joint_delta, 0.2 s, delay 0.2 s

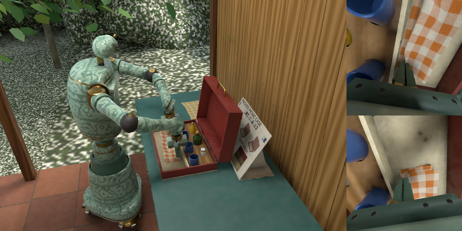R joints 94 56 -110 92 -116 78 -82, 496 -351 33, 1 0 -100, -99 -13 -1, 2. L joints 89 -12 -106 61 113 -87 19, 467 -109 30, 1 0 -100, -99 -14 -1, 2. Torso joints 305. Base. Camera 465 -1765 1155, 1 86 -52, 100 -5 -6

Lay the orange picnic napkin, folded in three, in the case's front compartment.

R498501502498500501498515 L500500500501500500501515 B500500500
